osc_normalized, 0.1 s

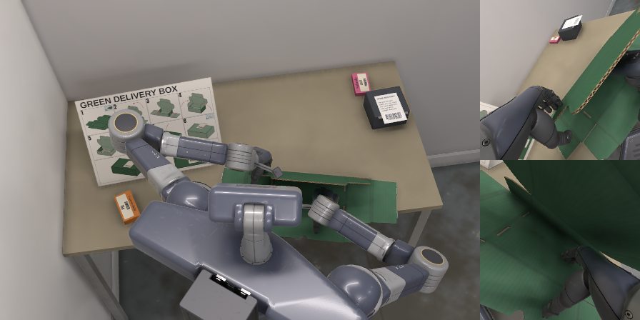R 420 24 821, -5 -3 -100, 92 38 -6, 96, tips 15 -12 123, 22 106 124, 4 106 125, -13 107 122, -28 104 102. L 373 201 960, -13 -1 -99, -99 -9 13, 52, tips 15 -13 124, 21 -80 125, 4 -80 125, -12 -81 122, -27 -83 109. Base. Camera -422 -305 2539, 44 31 -84, 52 -85 -5

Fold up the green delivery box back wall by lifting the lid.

[0.000, 0.000, 0.000, 0.000, 0.000, 0.000, -1.00, 0.000, 0.000, 0.000, 0.000, 0.000, 0.000, 0.000, 0.000, 0.000, 0.000, 0.000, 0.000, 0.000, 0.000, 0.000, 0.127, 0.055, 0.057, -0.013, 0.065, 0.018, -0.07, 0.000, 0.000, 0.000, 0.003, -0.006, 0.004, 0.000, 0.000, 0.000, 0.000, 0.000, 0.000, 0.000, 0.000, 0.000, 0.000, 0.000, 0.000]
